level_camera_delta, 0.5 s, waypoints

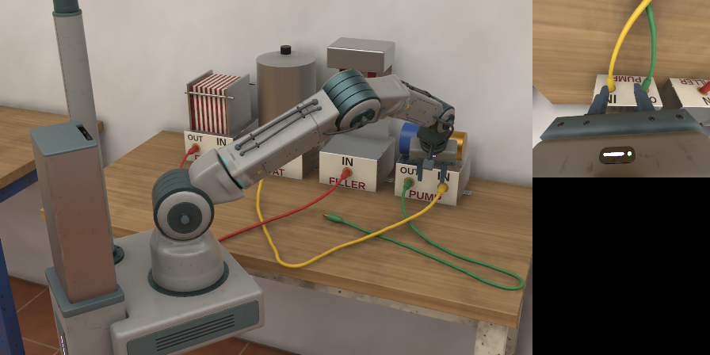R 399 792 1652, 10 91 41, -97 0 24, 44. Base. Camera 898, -1 43 90, 100 3 0

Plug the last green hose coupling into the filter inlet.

R385498467501437501500
